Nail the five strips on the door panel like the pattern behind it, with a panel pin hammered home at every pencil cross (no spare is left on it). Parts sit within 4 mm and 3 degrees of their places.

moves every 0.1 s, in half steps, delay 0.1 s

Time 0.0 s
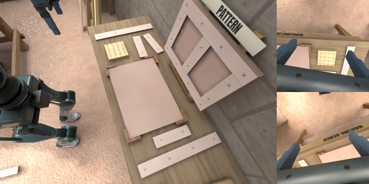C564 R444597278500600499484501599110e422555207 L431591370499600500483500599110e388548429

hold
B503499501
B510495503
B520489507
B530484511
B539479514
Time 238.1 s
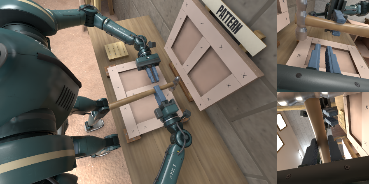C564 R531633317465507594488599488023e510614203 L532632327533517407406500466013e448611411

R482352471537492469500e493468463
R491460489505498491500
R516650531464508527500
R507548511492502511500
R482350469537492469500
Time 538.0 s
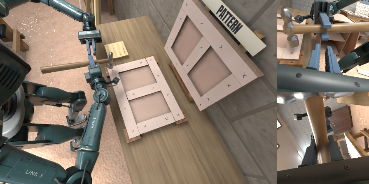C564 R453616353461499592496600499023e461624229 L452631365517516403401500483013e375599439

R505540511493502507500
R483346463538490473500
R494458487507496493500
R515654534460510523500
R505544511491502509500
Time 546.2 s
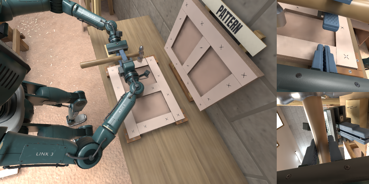C564 R491626366464500593501600501023e467625253 L490650362530542415406500467001e405605427

hold
hold
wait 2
R461452490510494483500 L500506500506500503490
R422406481519490468500 L500504500512500504500
R405388474523488463500
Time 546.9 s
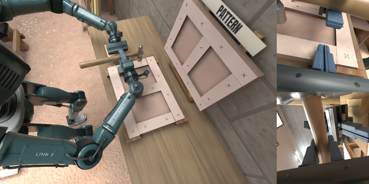C564 R485619365462498592508600506023e467624248 L491650362530545415406499467001e405603427

R409422475516490470500
R432576482479504507500
R459698488452516538500
R493554495490504511500
R516356502537486467500
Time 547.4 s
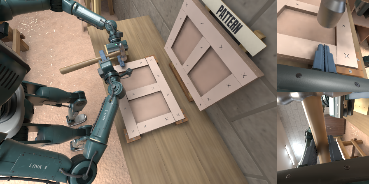C564 R468631360463508593507600494023e462627238 L491650362529547417406500467001e405603428

R506456503508496487500
R486650496464514529500
R497548495492504511500
R514358500537486469500
R504458501508496487500
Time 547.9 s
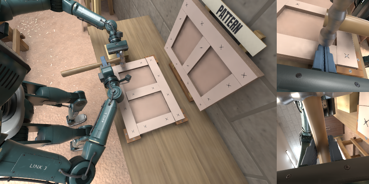C564 R469620360461502592515599504023e465625241 L491650362529547417406500467001e405603428

R484652496464514529500
R497548495492504511500
R514356502537486469500
R504460503508496489500
R484648496464514529500
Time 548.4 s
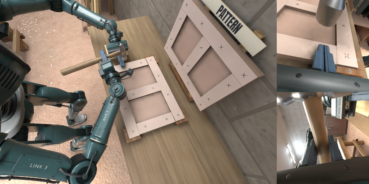C564 R470612360458499591522597511023e465625240 L491650362529547417406500467001e406603427

R497550495490506511500
R516354502537486469500
R506454503510496487500
R484646496463516531500
R488580486479514537500
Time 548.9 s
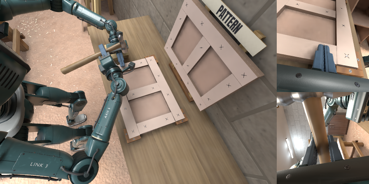C564 R469623360461505592515599501023e462627238 L491650362529547417406500467001e405603428

R510402489516504512500
R555402510518498501500
R597500532504498501500
R619558545495500503500
R588546535496502501500
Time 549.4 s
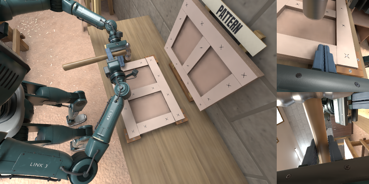C564 R483621363463499593501600502023e466625249 L491650362529547417406500467001e405603428

R538520515
hold
hold
R494492497503500496500
R461458488508496485500
